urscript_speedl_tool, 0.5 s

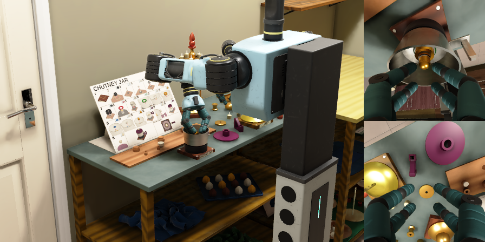R 191 757 2196, 0 100 0, -91 0 -41, 30, tips 18 -23 131, 19 23 131, -19 23 131, -19 -23 132. L 53 787 1930, 17 87 -46, 94 0 35, 23, tips 19 20 131, 19 -20 131, -19 -19 131, -19 19 131. Base. Camera 887, 0 36 93, 100 1 0

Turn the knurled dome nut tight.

speedl(in_tool([0.000, 0.000, 0.000, 0.00, 0.00, 0.00]), a=5) # right
rq_move(186) # right
set_thumb([0.000, 0.000, 0.000]) # right
set_index([0.000, 0.000, 0.000]) # right
set_middle([0.000, 0.000, 0.000]) # right
set_ring([0.000, 0.000, 0.000]) # right
speedl(in_tool([0.013, 0.024, -0.007, -1.10, -0.01, -1.93]), a=5) # left
rq_move(201) # left
set_thumb([0.000, 0.000, 0.000]) # left
set_index([0.000, 0.000, 0.000]) # left
set_middle([0.000, 0.000, 0.000]) # left
set_ring([0.000, 0.000, 0.000]) # left
set_base([0.000, 0.000, 0.000])
